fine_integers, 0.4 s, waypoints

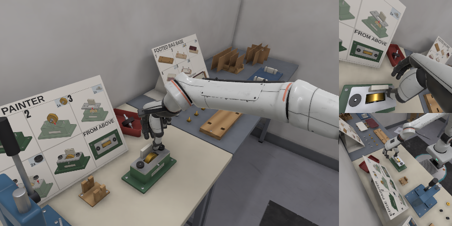R 746 -56 84, -1 0 -100, 92 -40 -1, 44, tips 27 32 177, 34 98 178, 8 97 178, -14 57 94, -30 55 84. Camera 283 455 643, 52 -66 -54, -75 -65 8
74577,-5610,8371,-26265,-17156,140,4448,2739,3160,17707,3400,9761,17839,847,9715,17767,-1374,5747,9382,-3035,5517,8420

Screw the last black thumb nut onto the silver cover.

74645,-8103,8408,-26279,-17165,69,3678,2258,3808,17655,3397,9765,17837,849,9710,17771,-1376,5745,9393,-3017,5452,8348
